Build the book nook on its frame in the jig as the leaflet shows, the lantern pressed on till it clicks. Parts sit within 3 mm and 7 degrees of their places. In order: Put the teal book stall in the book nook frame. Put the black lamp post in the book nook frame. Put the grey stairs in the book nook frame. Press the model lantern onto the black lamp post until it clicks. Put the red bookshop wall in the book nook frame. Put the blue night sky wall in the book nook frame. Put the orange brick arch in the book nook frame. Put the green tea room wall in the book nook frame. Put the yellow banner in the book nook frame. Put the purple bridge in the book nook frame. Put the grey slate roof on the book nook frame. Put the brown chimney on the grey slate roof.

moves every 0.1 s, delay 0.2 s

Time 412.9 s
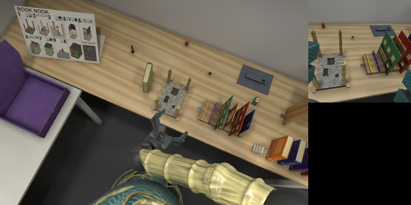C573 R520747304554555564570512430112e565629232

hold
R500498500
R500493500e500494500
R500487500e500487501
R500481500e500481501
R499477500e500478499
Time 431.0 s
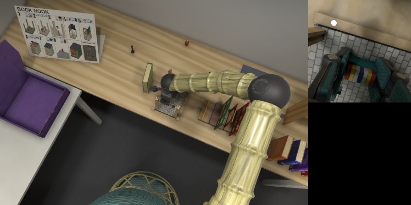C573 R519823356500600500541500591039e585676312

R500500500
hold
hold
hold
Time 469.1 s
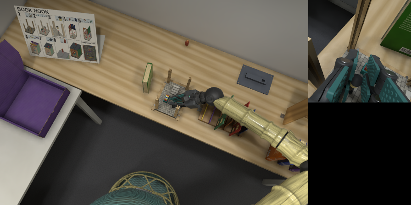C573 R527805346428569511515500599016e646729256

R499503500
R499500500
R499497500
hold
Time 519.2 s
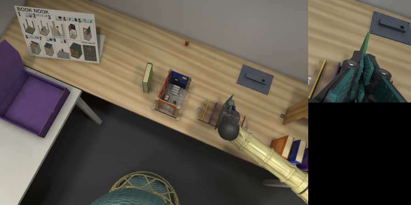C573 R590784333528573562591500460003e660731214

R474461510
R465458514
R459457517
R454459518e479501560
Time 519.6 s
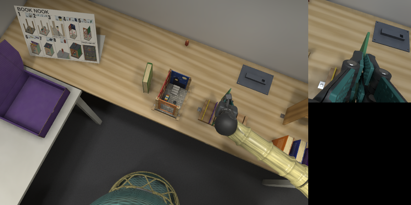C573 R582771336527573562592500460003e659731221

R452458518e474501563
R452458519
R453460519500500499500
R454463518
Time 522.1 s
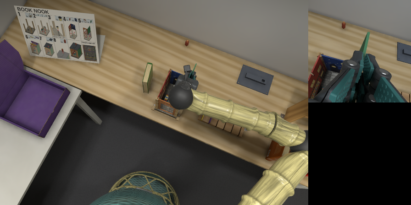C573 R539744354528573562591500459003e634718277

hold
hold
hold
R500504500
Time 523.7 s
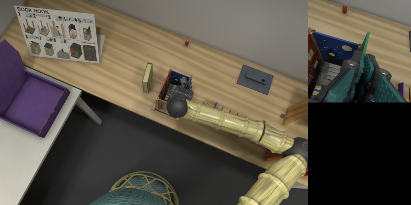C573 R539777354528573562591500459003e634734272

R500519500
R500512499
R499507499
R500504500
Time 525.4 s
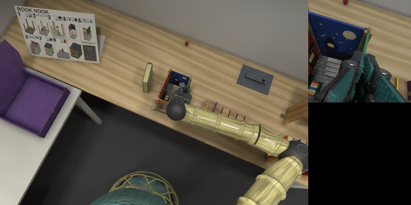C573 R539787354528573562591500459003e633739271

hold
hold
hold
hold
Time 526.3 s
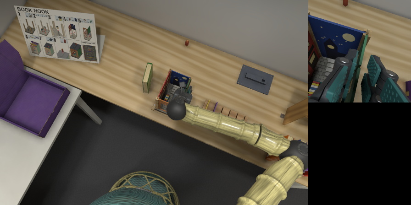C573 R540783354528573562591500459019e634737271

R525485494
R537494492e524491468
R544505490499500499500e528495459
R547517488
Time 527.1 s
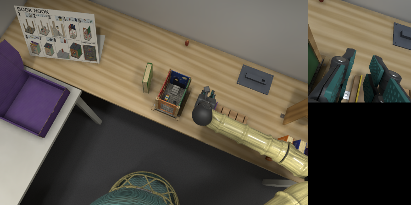C573 R568787345529573562591499459024e651731245

R500547481e499522486
R496543483e497521491
R495535486
R495524490
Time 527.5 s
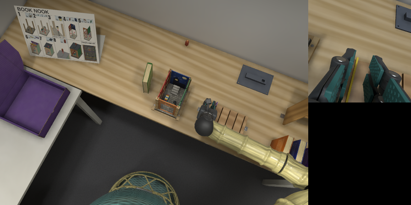C573 R570804339529573562591499459024e652737239

R496514494
R498507497
hold
hold
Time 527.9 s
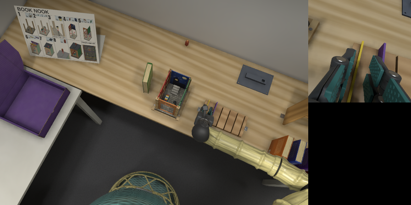C573 R569813335529573562591499459024e651743237

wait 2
R500501502
R501504504
R502508507
R504510510
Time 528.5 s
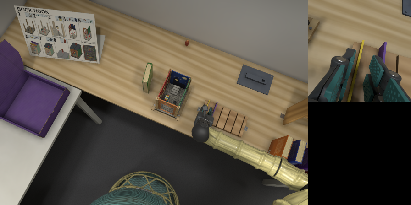C573 R569814335529573562591499459024e651743237

R504511511
R504511510
R503508507
R502505504
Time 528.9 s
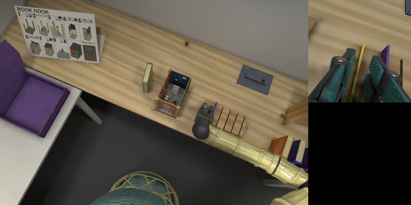C573 R571818339529573562591499459024e649744239

R501502502
hold
hold
R501502501500500499490
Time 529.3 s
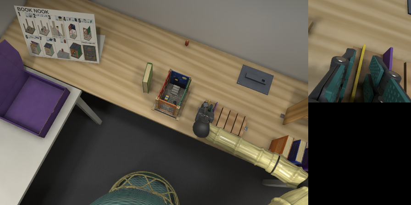C573 R571820341529573562591499459024e649744239

R501502501500500499490
R501502501500500500479
hold
hold
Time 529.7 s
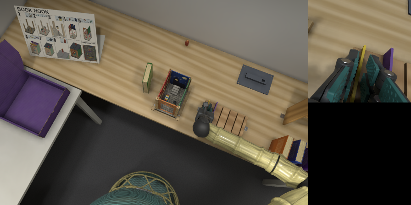C573 R571820341528573562591499459014e649744239

hold
hold
hold
R500499500
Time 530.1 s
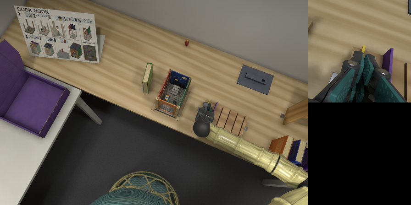C573 R572820341528574562591499459003e649744239

R500495500
R499488500
R498482499500499499500
R496476499500495500500e505490495
R494471500500492500500
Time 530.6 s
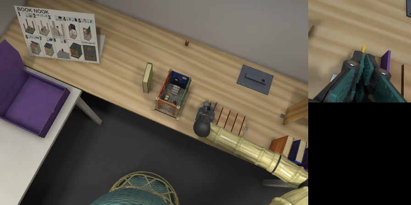C573 R571816341528573562592498460003e650742239

R491467499500487500500
R488466499500483500500
R486467498500478500500
R483467498500475501500
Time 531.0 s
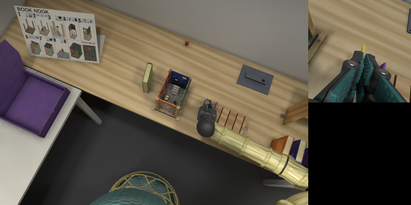C573 R568802341517573566597498477003e654734236

R483468498500474501500e511475482
R483468498500473501500
R483469498500473501500
R482469497500474501500
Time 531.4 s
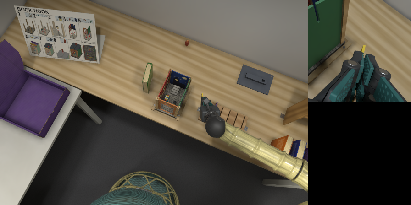C573 R561789340491573567599498514003e659723229

R482469497500474500500
R482468497499473500500e503474498
R483468497499473501500e502473500
R483468498500473501500e500475504
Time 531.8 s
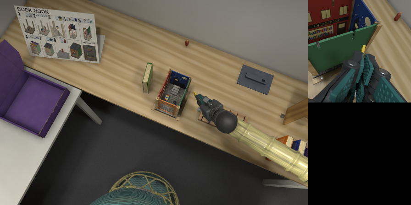C573 R553775339467574559586498551003e661711227

R483469498500474500500e498478509
R481471499500475500500e497484513
R477479501499478501500
R473488504499481501500
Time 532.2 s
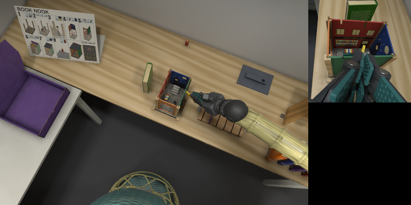C573 R546762338447574542561499579003e660702230

R468500509500485500500
R464510512500490500500
R462520513500495500500
R465525514
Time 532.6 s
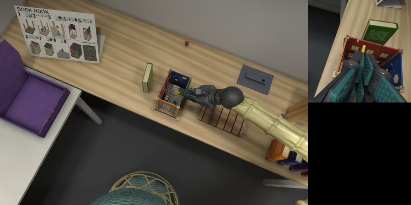C573 R533761341439574528542500591003e655702244

R472524512e485514529
R479520508e488513521
R488513504e494507511
R495507502
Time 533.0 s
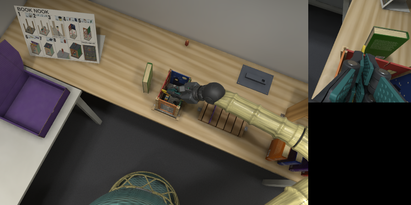C573 R520772346438574527540500591003e649707258

R498504500
hold
hold
hold
R500501500
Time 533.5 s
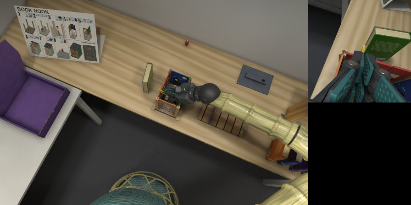C573 R519774347438574528541500591003e648707259

R500502501
R499504501
R499505501
R499505500
R500504500
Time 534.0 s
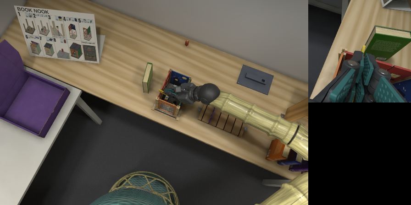C573 R519775347438574528541500591003e648708260

R500504500
R500505500
R500505500
R500505500
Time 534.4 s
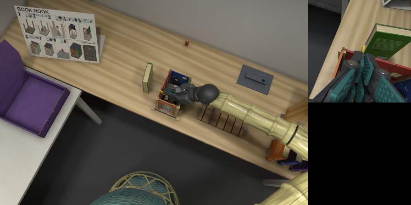C573 R519777347438574528541500591003e648709260

R499504499
R500500500
R500500500
R499500500
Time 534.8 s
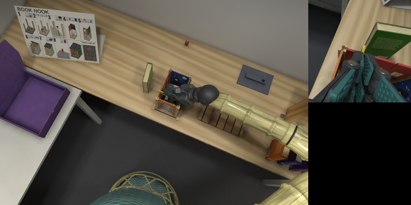C573 R519778347438574528541499591003e648709260

hold
hold
hold
hold
R499498499499499500500
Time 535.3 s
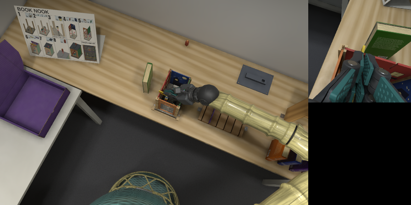C573 R519778347438574528541500591003e647709260

R499496499
hold
R499500500
R500503500
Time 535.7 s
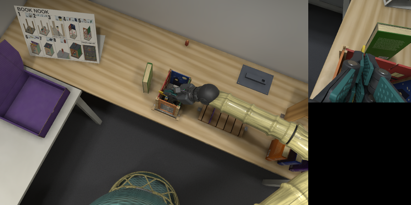C573 R519777347438574527540500592003e647709260

R500504500
R500505500
R499505500
R499505500
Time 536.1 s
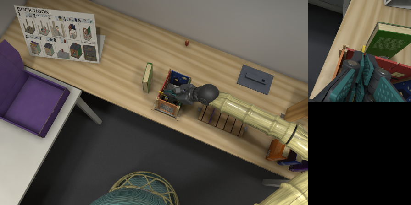C573 R519779347438574527540500592003e647709260

R500505500
R500505500
R500505499
R500505500
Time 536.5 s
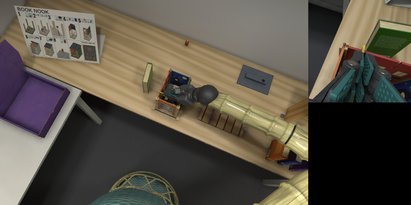C573 R519781347438574527540500592003e647710260

R500505500
R499503500
hold
R499500500
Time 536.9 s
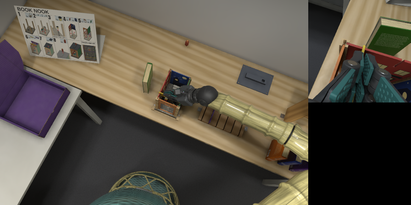C573 R519783347438574527540500592003e647711260

hold
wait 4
R500500500500500500510
R500500500500500500509
hold
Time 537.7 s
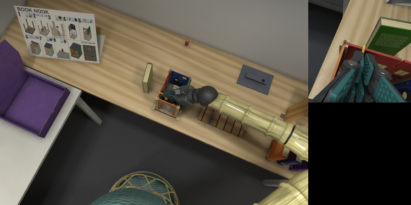C573 R519783347438574527540500592003e647711260

hold
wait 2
R502496499
R506491497
R511484495
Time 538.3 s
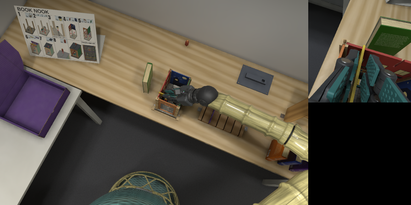C573 R519782347438574527540500592015e647711260

R516479493500501500503
R521479491499504500500
R525482490499508500500
R527489491500513500500
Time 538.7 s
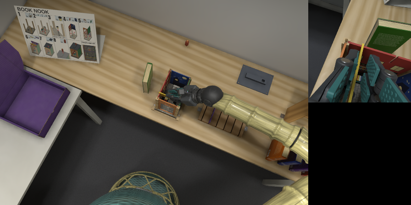C573 R525775344438574528542500591018e652706252

R527498491500516500504e513499469
R526509492500520500500e511507471
R526517493500523499500
R525521493500524500500
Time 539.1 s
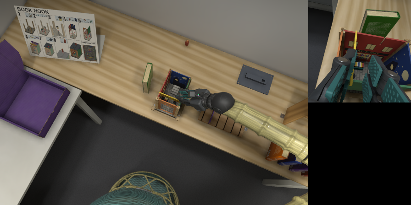C573 R535772341444574538556501583022e656704242

R524521494500525500500
R525522494500526500500
R525522493500525499503
R526521493501525499500e501525485
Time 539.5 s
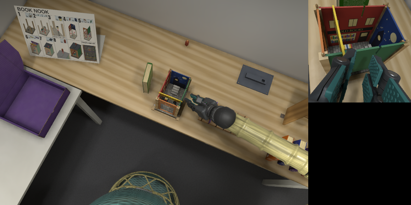C573 R548781337463574556584501554022e660713230

R525521493501526500500e500525488
R525522493500526500500e498524493
R525522493500525499500e497520498
R525523493500525499500e496519501
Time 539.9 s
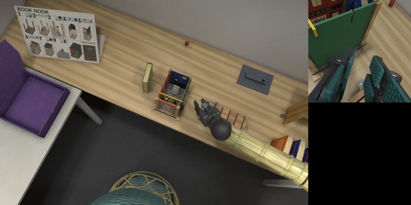C573 R559790334487573567598501519025e660723224

R525523493500525499500
R523524493500524499500
R520524494500521499500
R515522495500516499500
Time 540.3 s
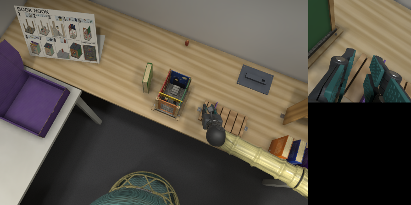C573 R570799331512573567598500483025e658730225

R511519496499512499500
R507514498499508500500
R503510499
R501506499
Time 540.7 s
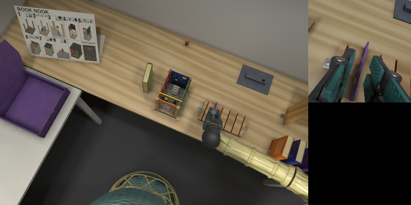C573 R577808329526573563592500461025e657735227

R500502500500501499500
hold
hold
R500501501
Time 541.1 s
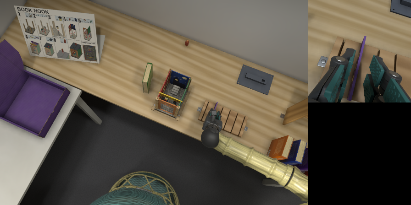C573 R577810329528573562591500459025e656736227

R501503503
R502507506
R503510509
R505512511
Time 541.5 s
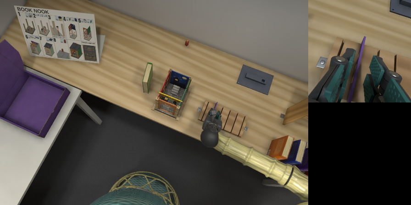C573 R578811329528573562591499459025e656736227

R506514512e497507503
R505513512e497507503
R504511510e497506503
R503507507
